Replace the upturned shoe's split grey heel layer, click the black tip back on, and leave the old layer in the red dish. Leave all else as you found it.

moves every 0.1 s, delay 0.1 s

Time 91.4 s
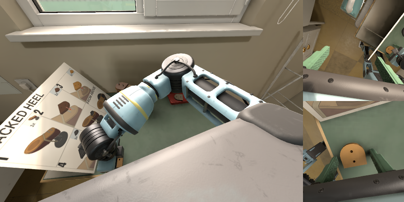C547 R461624277500600500491500600070e519546323 L386545263501600500593499537110e372502188 E479548

hold
hold
hold
R500492500
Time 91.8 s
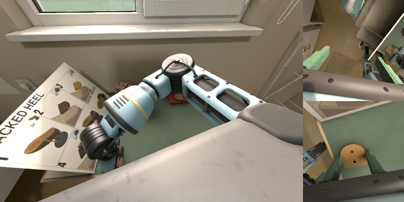C547 R461624277500600500491500600055e519546323 L386545263501600501593499537110e372502188 E479548

R499483501
R497477506501501500500
R495474513500502500500
R489473525500504500500
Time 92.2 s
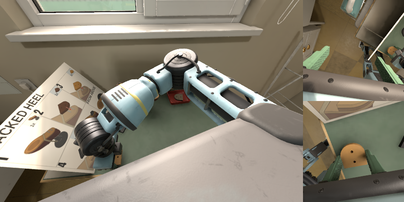C547 R460616279499600500492500600055e520543323 L386545263501600501593499537110e372502188 E479548

R483474537500506500500
R480476543500508500500
R480476544500508500500
R481475544501508500500
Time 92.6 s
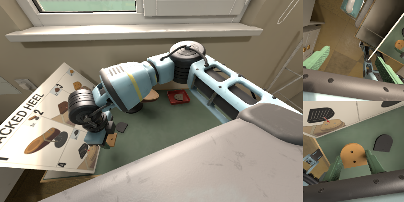C547 R453605295500600500502500600055e523538324 L386545263501600500593499537110e372502188 E479548

R483476544501508500500
R490476545501508500500
R498475546500508500500
R507475545500508500500
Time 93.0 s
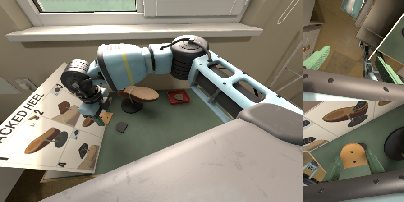C547 R448594314500600500514500599055e523534324 L386545263501600501593499537110e373502188 E479548

R513476545501508500500
R516476545501508500500
R516477544500508500500
R516478544500508500500
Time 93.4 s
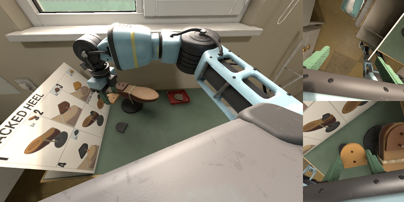C547 R453583334500600500526500597055e529530326 L386545263501600501593499537110e372502188 E479548

R515482540501506500500
R511494529501504500500
R506507516
R502509507
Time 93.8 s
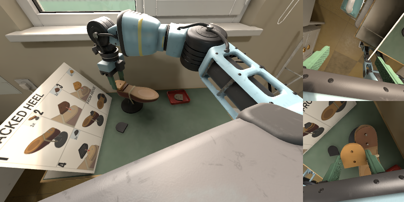C547 R459578349500600500534500594055e532528326 L386545263501600501593499537110e372502188 E479548

hold
hold
hold
R499501510
R497502521
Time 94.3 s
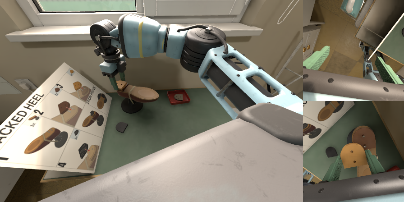C547 R459580350500600500534500594055e532529327 L386545263501600501593499537110e372502188 E479548

R495506522
R496509518
R498509511
R499507504
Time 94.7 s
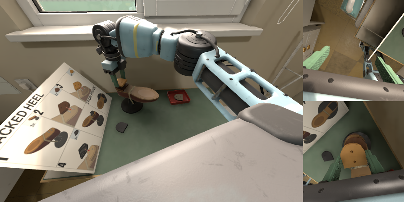C548 R458582358500600500534500594055e527532325 L386545263501600500593499537110e373502188 E479548

R500507500
R500507500
R500507500500501500500
R500506500
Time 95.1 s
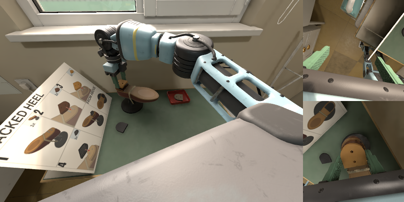C547 R457586359500600500534500594055e526533325 L386545263501600501593499537110e372502188 E479548

R500506500
R500505500
hold
hold
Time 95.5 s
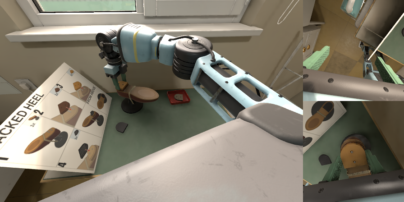C547 R457588359500600500535500594055e526534325 L386545263501600501593499537110e372502188 E479548

R500500500
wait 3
R500500500500500500521
hold
hold
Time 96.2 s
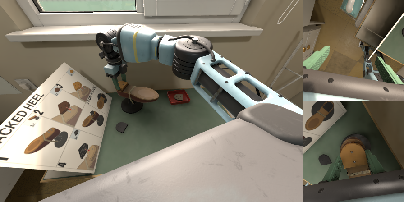C547 R457588359500600500535500594056e526534325 L386545263501600500593499537110e372502188 E479548

hold
R500499500
R500496500
R500491500
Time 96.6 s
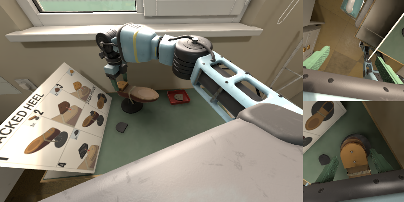C547 R457588359500600500535500594076e526534325 L386545263501600501593499537110e372502188 E479548

R500487500
R499484496
R498483488
R495487476
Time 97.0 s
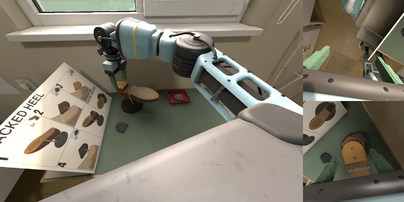C547 R457582359500600500534500594076e526532325 L386545263501600501593499537110e372502188 E479548

R492495462
R491503453
R494514452
R498525456
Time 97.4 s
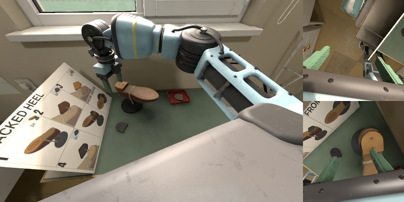C547 R454580344500600501534499594076e529529326 L386545263501600501593499537110e372502188 E479548

R503535464
R506540470
R507543473
R507543474499499500500
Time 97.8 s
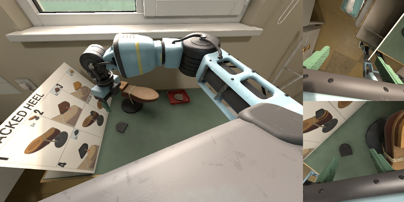C547 R455594327500600501535499594076e532534327 L386545263501600500593499537110e372502188 E479548

R508544476
R507539481
R505531488
R502521495
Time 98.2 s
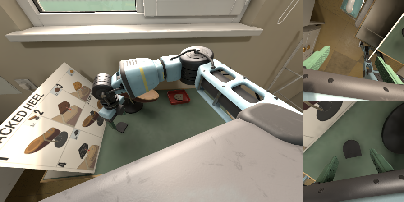C547 R458612317500600500534500594076e533543329 L386545263501600501593499537110e373502188 E479548

R500510498
hold
hold
R500505501
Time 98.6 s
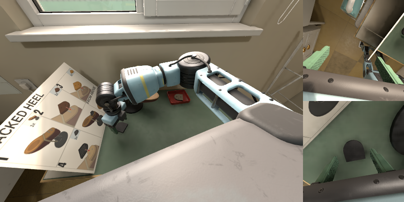C547 R459618315500600500534500594076e532546328 L386545263501600501593499537110e373502188 E479548

R500511502500501500500
R500513502e498504499
R500512501
R499507500
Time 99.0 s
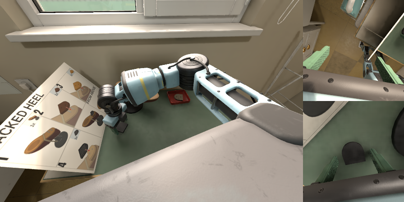C548 R459622316500600500535500594076e532548328 L386545263501600500593499537110e372502188 E479548

hold
R500500500
R500500500500500500464
hold
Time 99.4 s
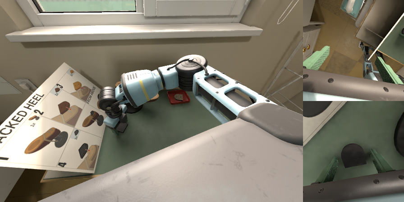C547 R458624316500600500535500594076e532549328 L386545263501600500593499537110e372502188 E479548

hold
hold
hold
hold
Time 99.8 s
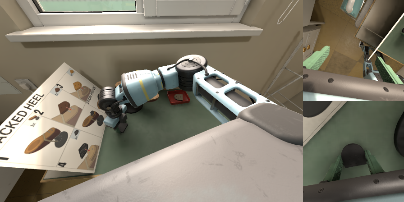C547 R458624316500600500535500594052e532549328 L386545263501600501593499537110e372502188 E479548

R500492500
R500484500
R500476500
R500470500
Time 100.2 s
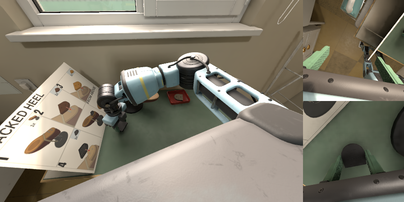C547 R458620316500600500535500594052e532547328 L386545263501600501593499537110e372502188 E479548

R500461501
R500454502
R500452506
R500454512
